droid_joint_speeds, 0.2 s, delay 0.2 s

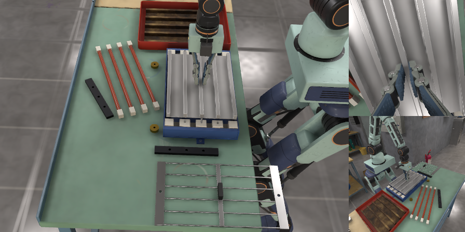R joints -16 21 -8 132 7 28 92, 378 51 68, 0 0 -100, -100 -1 0, 11. Torso joints 329. Base. Camera 476 982 941, -2 -66 -75, -100 -2 4

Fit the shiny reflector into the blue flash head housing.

[0.01, 0.06, 0.01, 0.00, 0.02, -0.06, -0.02, 1.00, 0.000, 0.000, 0.000, 0.00]
